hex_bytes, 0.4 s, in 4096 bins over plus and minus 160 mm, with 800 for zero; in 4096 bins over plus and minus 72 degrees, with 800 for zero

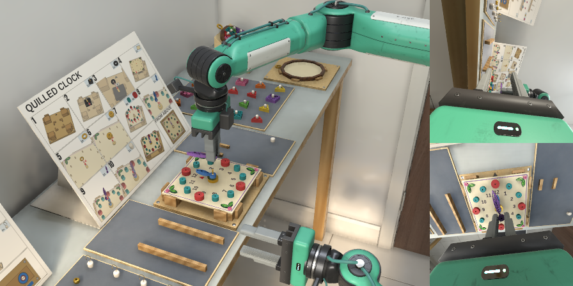R -21 666 967, 0 100 1, 36 -1 93, 14. L 43 709 735, -91 -1 41, 0 -100 -1, 44. Base. Camera 768, -1 55 83, 100 3 0

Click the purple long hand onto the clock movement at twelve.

80F7CE8F18077FC8D2FFF7FA8027FF800800800990800800800
